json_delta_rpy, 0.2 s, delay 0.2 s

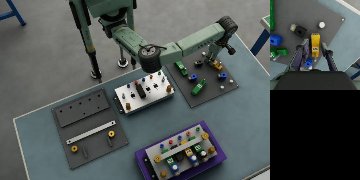R 577 400 50, 0 0 -100, -39 92 0, 38. Base. Camera 1079 -246 1149, -41 17 -90, 41 91 -2

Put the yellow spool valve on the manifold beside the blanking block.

{"arm": {"position": {"x": -0.1, "y": 0.3, "z": -2.8}}}
